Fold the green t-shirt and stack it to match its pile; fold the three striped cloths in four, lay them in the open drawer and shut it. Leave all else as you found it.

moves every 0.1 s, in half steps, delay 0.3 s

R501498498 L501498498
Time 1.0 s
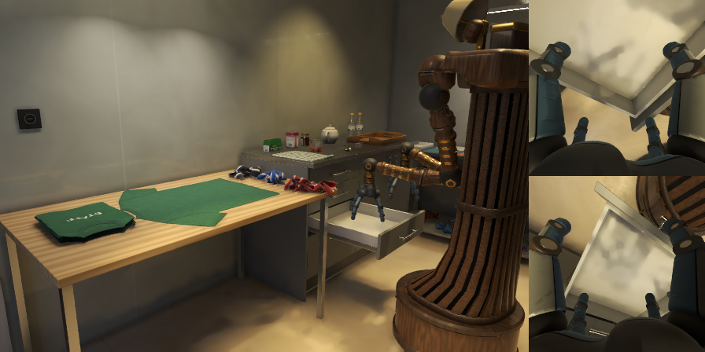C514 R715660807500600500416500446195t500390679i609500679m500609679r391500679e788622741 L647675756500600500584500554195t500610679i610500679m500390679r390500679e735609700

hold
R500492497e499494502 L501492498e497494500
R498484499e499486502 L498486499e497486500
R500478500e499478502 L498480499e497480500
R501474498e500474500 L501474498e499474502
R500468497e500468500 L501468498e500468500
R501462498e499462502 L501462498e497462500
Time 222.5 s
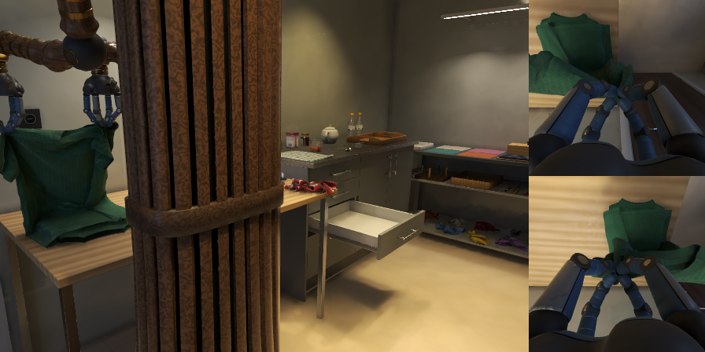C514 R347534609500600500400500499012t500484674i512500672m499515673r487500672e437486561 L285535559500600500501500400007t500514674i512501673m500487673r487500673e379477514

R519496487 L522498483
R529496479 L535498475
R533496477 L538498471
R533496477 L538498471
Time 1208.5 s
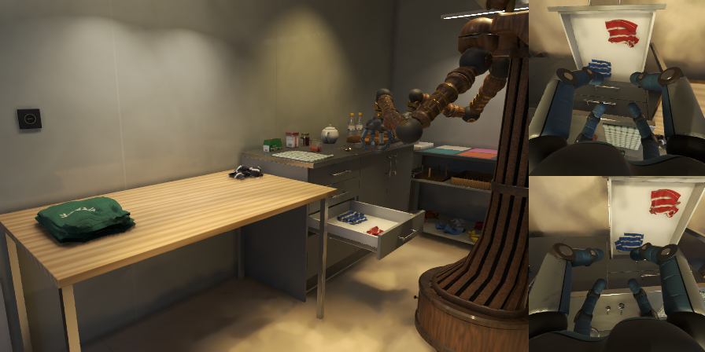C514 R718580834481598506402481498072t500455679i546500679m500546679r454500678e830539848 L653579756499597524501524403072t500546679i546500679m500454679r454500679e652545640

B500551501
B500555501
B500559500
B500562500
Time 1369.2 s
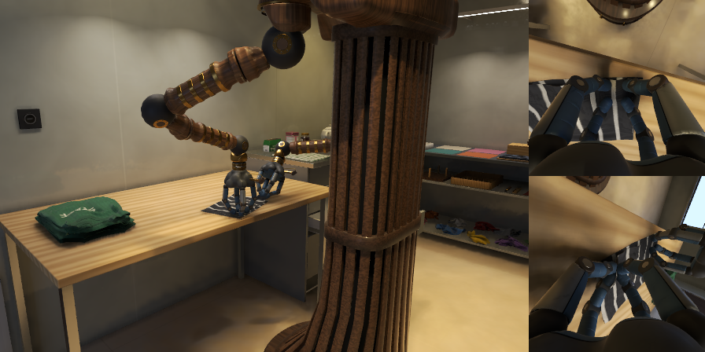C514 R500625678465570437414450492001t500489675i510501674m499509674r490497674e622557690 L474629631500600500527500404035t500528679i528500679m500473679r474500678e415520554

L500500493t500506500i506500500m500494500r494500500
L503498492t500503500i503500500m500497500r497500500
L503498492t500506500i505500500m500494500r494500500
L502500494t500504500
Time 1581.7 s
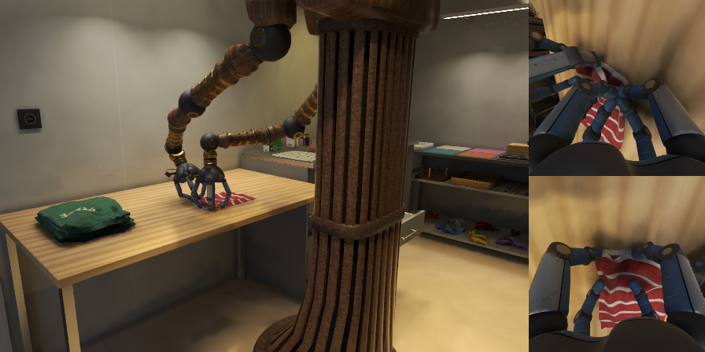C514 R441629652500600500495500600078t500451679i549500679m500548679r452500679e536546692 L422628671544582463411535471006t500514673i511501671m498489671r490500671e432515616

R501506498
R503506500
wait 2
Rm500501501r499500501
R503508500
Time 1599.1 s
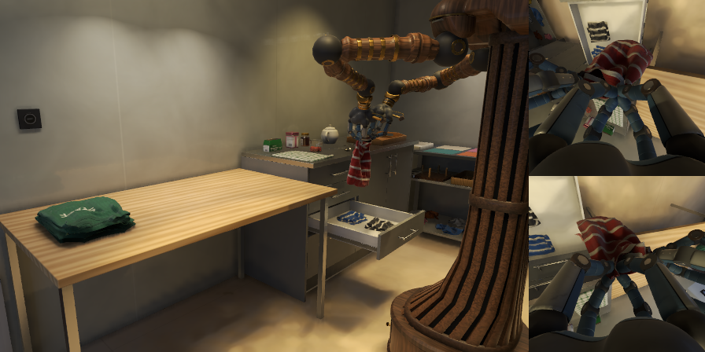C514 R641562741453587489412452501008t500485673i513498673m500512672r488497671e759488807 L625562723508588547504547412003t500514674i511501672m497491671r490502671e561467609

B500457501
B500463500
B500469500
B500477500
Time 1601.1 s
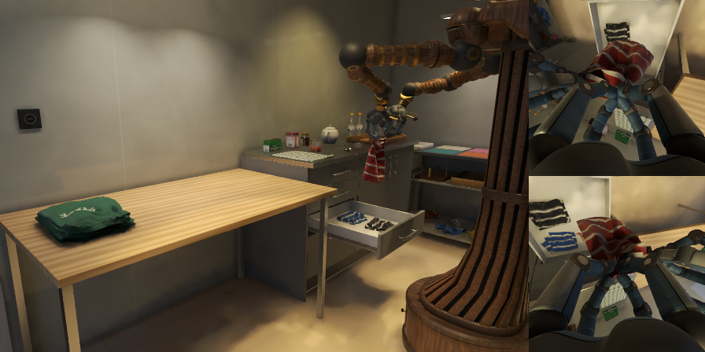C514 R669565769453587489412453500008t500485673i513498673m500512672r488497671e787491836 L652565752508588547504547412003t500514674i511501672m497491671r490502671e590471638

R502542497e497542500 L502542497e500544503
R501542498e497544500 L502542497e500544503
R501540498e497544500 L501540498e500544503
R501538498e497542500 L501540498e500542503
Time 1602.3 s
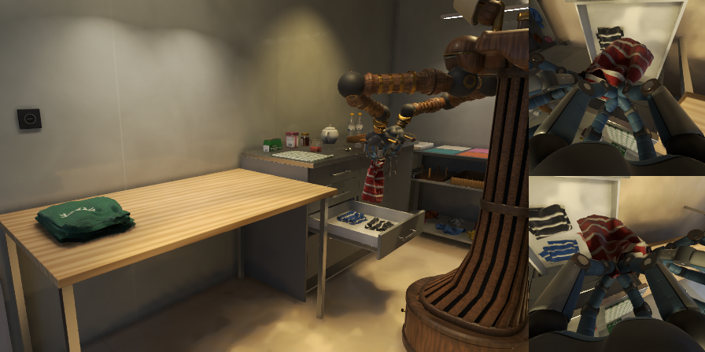C514 R669593769453587489412453500008t500485673i513498673m500512672r488497671e787519836 L652593752508588547504547412003t500514674i511501672m497491671r490502671e590499638

R503536500e499536502 L501538498e500538503
R503538500e499540502 L501538498e500540503
R501540498e497542500 L501540498e500542503
R501540498e497542500 L503540500e500544503
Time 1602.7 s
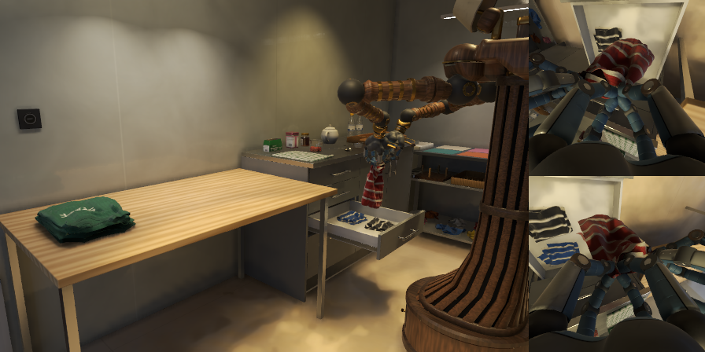C514 R669601769453587489412453500008t500485673i513498673m500512672r488497671e787527836 L652601752508588547504547412003t500514674i511501672m497491671r490502671e590506638

R501542498e498544499 L503542500e500544503
R501536498e498538499 L501536498e500538503
R501532498e497532500 L501532498e500534500
R501534498e497536500 L501534498e499536502
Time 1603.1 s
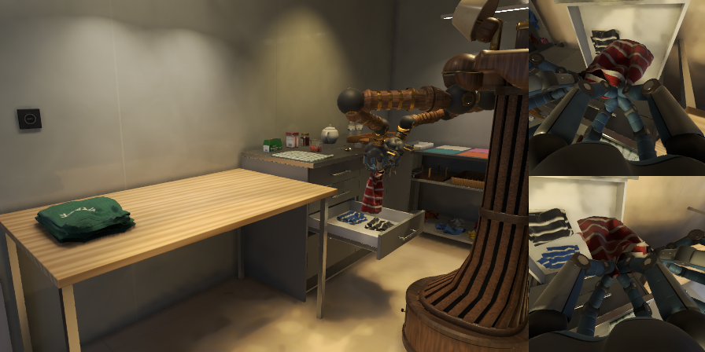C514 R669610769453587489412453500008t500485673i513498673m500512672r488497671e787536836 L653610752508588547504547412003t500514674i511501672m497491671r490502671e590515638

R501534498e497536500 L501534498e500536503
R501526498e499530502 L501526498e499528502
R501516498e499520502 L501516498e499520502
R503508500e497510500 Le500510503
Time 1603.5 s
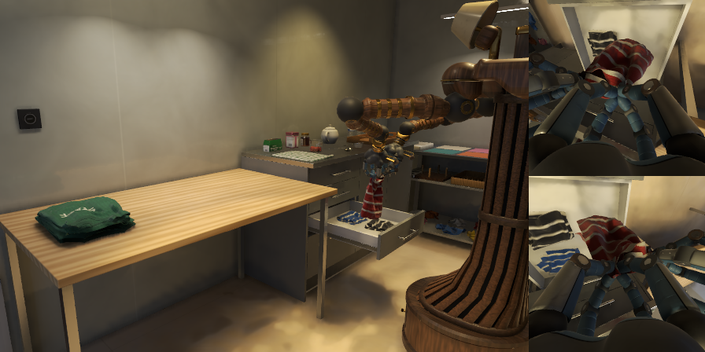C514 R669619769453587489412453500008t500485673i513498673m500512672r488497671e787544836 L653619752508588547504547412003t500514674i511501672m497491671r490502671e590524638

hold
R502500497
hold
L501502498
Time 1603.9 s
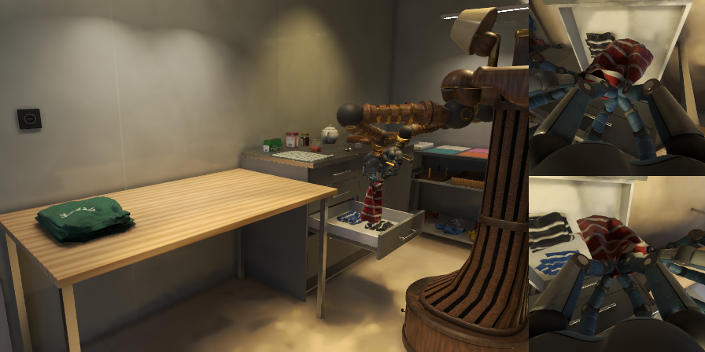C514 R669623769453587489412452500008t500485673i513498673m500512672r488497671e787549836 L652623752508588547505547412003t500514674i511501672m497491671r490502671e590528638

hold
hold
hold
hold
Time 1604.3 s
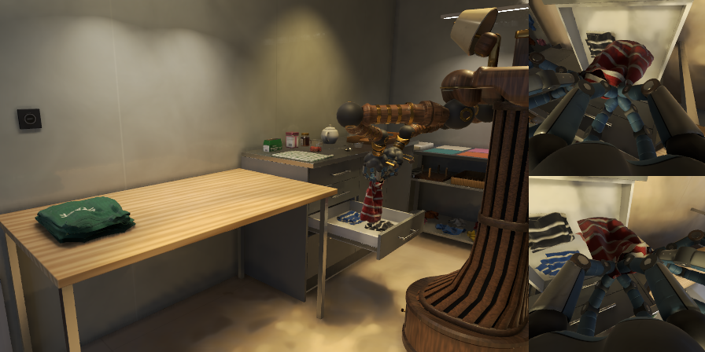C514 R669623769453587489412453500008t500485673i513498673m500512672r488497671e787549836 L652623752508588547504547412003t500514674i511501672m497491671r490502671e590528638

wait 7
R505514496495498494500 L505514496495502494500
R509530491489496487500 L510530493489504487500
R510536490488496486500 L509536491488504486500
R510536490488496486500 L510536490486504485500
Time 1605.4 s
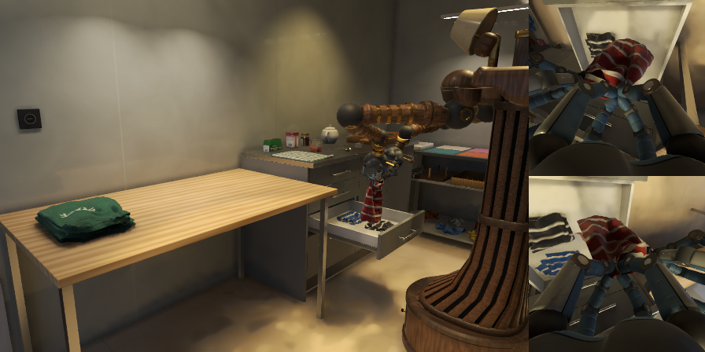C514 R669623769453588488412453500008t500485673i513498673m500512672r488497671e787549836 L653623751509588547504546412003t500514674i511501672m497491671r490502671e590528638

R510534490486496485500 L510536490486504485500
R510534490486498485500 L509536491485504487500e500502527
R510536490488498486500e482510497 L509536491486506488500e499504529
R510536490488496486500e482510497 L510534490488506486500e501514523
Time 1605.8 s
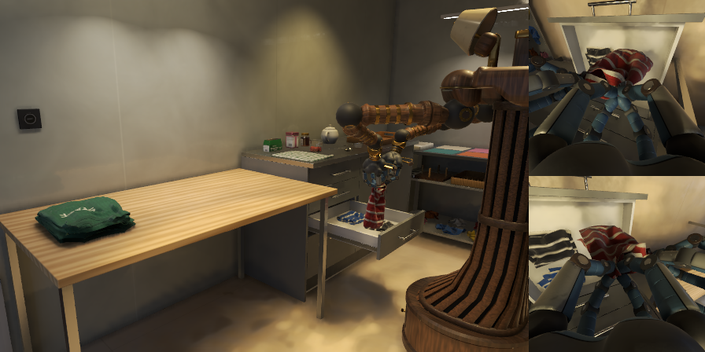C514 R671632767464591478407463502008t500485673i513498673m500512672r488497671e785551836 L655632749520591537506537407003t500514674i511501672m497491671r490502672e590529641

R510532490488496486500e483516496 L513532489486504485500
R513530489488496486500e486518495 L510530490488504486500
R513528489486496488500e486518495 L511530488489504487500
R510528490488496489500 L511530488486504488500
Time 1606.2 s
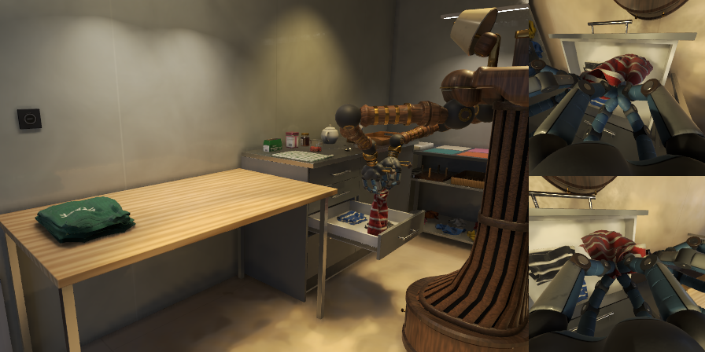C514 R674640764474591468404474503008t500485673i513498673m500512672r488497671e781553836 L657640747531591527506526404003t500513674i511501672m497491671r489502672e590530646

R510530490489496487500 L510528490486504488500
R513530489488496486500 L511528491489502487500
R513530489486496488500 L513530489489504487500m503529477
R511530488488496489500 L513530489486504488500
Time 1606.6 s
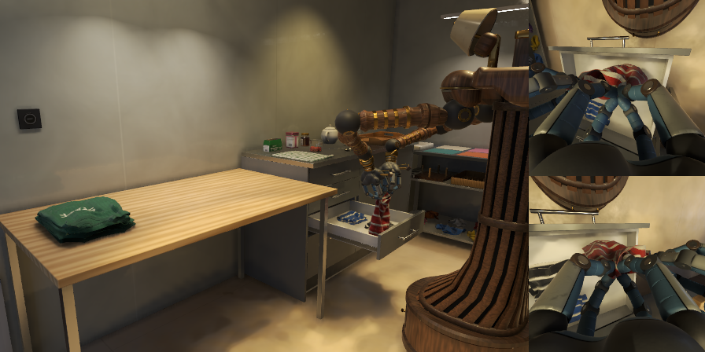C514 R676647762484590459401483502008t500485673i513498673m500512672r488497671e779557834 L660647745541590516505516401003t500513674i511501672m497490672r489501672e590536648

R510528490489496487500 L510530490486504488500r530499476e507534517
R510526490489496487500 L510528490488504489500
R505516493 L507516493
R502504497498500499500 L502504497498500499500
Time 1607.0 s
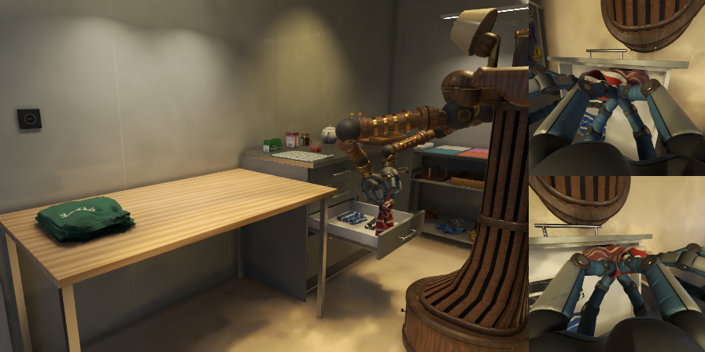C514 R679653759494586450400493500008t500485673i513498673m500512672r488497671e776563832 L662654742550586507503506400002t500513674i511501672m497490672r489501672e591545650

hold
hold
hold
hold
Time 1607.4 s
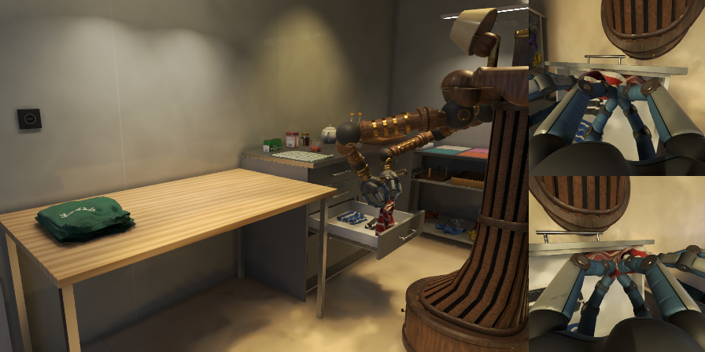C514 R680656758498584446400498499008t500485673i513498673m500512672r488497671e774566831 L663657741554584503502502400002t500512674i511500672m497490672r489501672e592549652

R500500500 L500500500
L498500499
hold
hold
hold
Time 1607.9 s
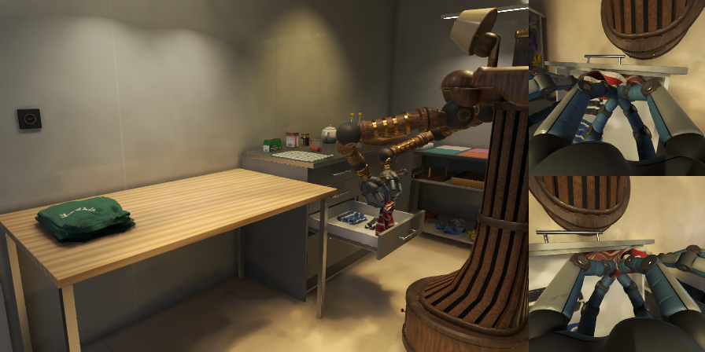C514 R680657758498584446400497499008t500485673i513498673m500512672r488497671e774566831 L663657741554584503502502400002t500512674i511500672m497490672r489501672e592549652

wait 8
R494506508502500501500 L494506505502500501500
R487512515 L485514514
R484516516503500502500e487502498 L483516517503498502500
R482516514504502505500e487502498 L484516516504498505500
R484514516504502505500 L484514516
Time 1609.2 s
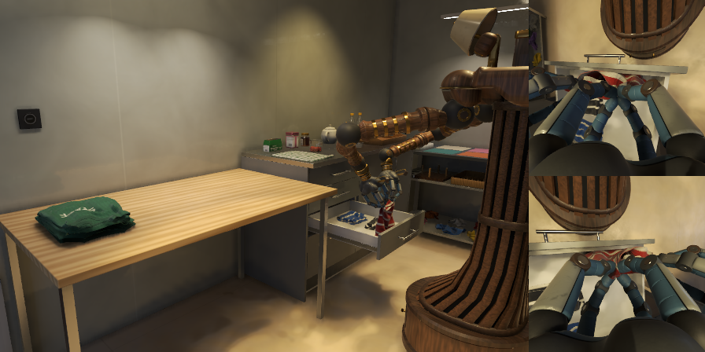C514 R680657758498584446400497499008t500485673i513498673m500512672r488497671e774566831 L663657741553584503502502400002t500512674i511500672m497490672r489501672e593550652

R484514516 L484514516503498502500
R484514516503500502500 L484514516505498503500
R485514514505500503500 L484516516504498505500
R484514516505502503500 L484514516e504506515
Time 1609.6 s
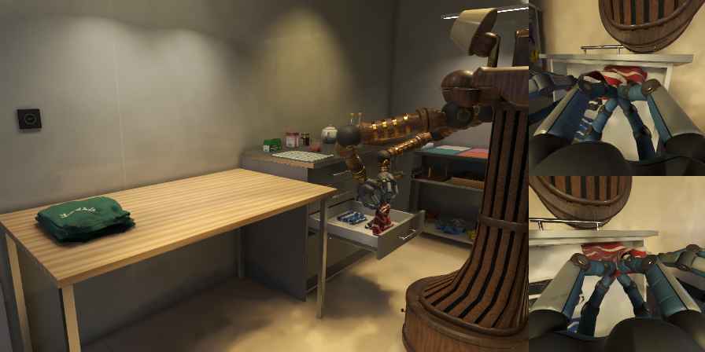C514 R675661763495586449400495500008t500485673i513498673m500512672r488497671e772567830 L658661746551586505503505400002t500513674i511500672m497490672r489501672e593552654

R484516516504502505500 L484514516502500504500e504506515
R484516516504502505500 L484514516505500506500e504506512
R484514516505502506500 L485516514505498506500
R482514514505502506500 L482514514504498508500
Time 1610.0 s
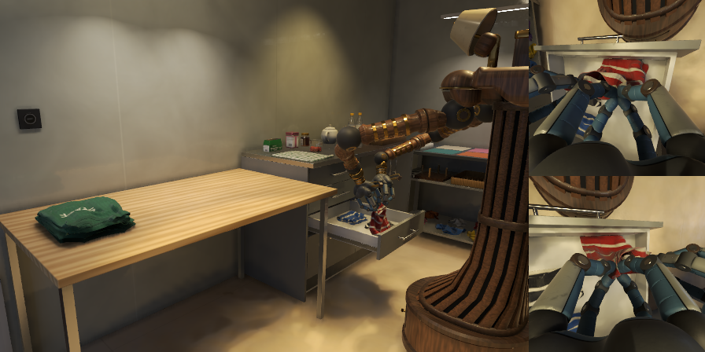C514 R671665767494587451400493500008t500485673i513498673m500512672r488497671e770569830 L654665750549587508504507400002t500513674i511501672m497490672r489501672e594554656

R484516516505502506500 L482514514504498508500
R484514516504502508500 L484514516505498506500
R484514516506502509500 L485516514507498507500
R484514516507502507500e492504497 L484516516506498509500
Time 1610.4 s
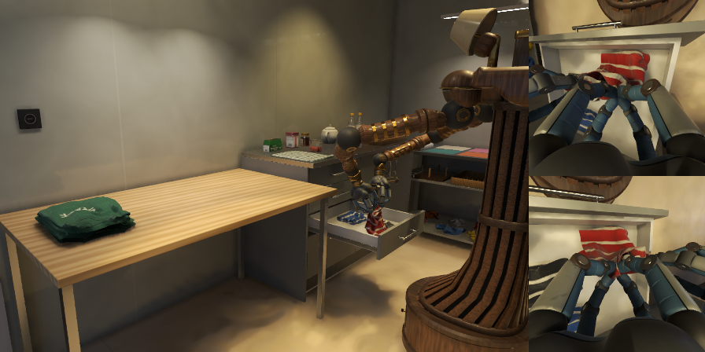C514 R667668770489588454401489501008t500485673i513498673m500512672r488497671e769570829 L650669753545589511504510401002t500513674i511501672m497490672r489501672e595555658

R485514514505502506500e492504497 L484514516504498508500
R484516516504502508500e493508495 L484514516504498508500
R485516514504502508500r528503479 L482514514504498508500
R485514514505502506500 L485514514505498506500
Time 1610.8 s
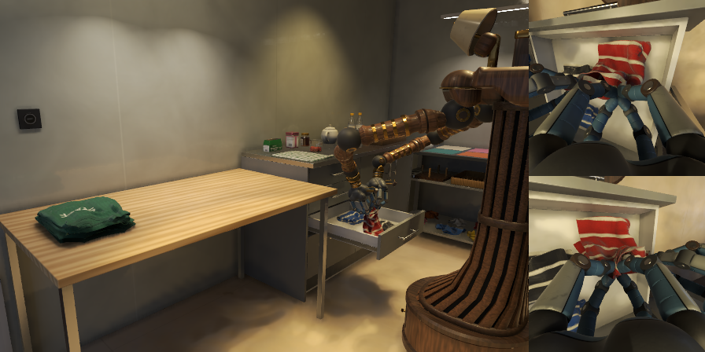C514 R663672774484589457401484502008t500485673i513498673m500512672r488497671e769572828 L647672756541590515504514401002t500513674i511501672m497490672r489501672e595556659

R484514516505502506500 L485514514507498507500e504504515
R484514513506504509500 L484514516506498509500
R486514512505504511500 L483510517505498511500
R488512514505502511500 L483510517505498511500
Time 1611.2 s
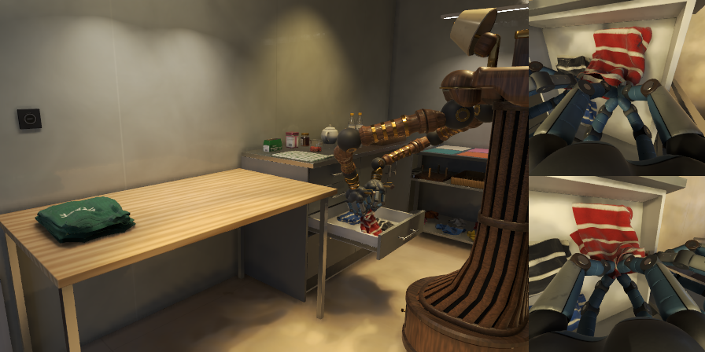C514 R659676778479589460402478503008t500485673i513498673m500512672r488497671e768574827 L642676761535592518505518402002t500513674i511501672m497491672r489501672e596557661

R488512514506502509500 L483510517506498509500
R486512512506502509500 L483510517506498509500
R485512511506502509500 L481510516506498512500
R485512511505504511500 L481510516506498512500r530498477e504498518
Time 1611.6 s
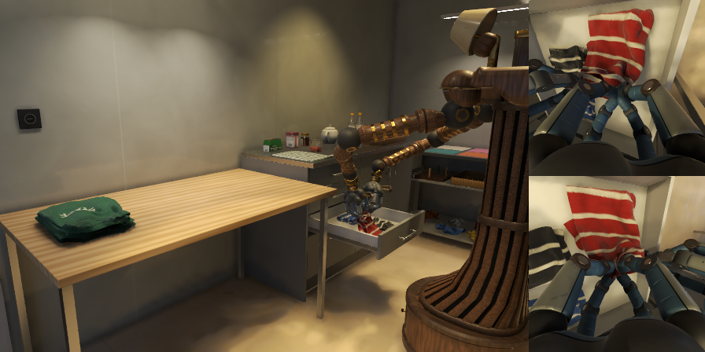C514 R655679781473589463404472504008t500485673i513498673m500512672r488497671e769576826 L638679764530593521504521402002t500513674i511501672m497491672r489502672e596556664

R486514512505504511500 L483510517506496509500e505498521
R486514512506502509500 L483510517506498509500e506504516
R486512512507502510500 L483510517505498511500
R486512512506504512500 L481510516505498511500
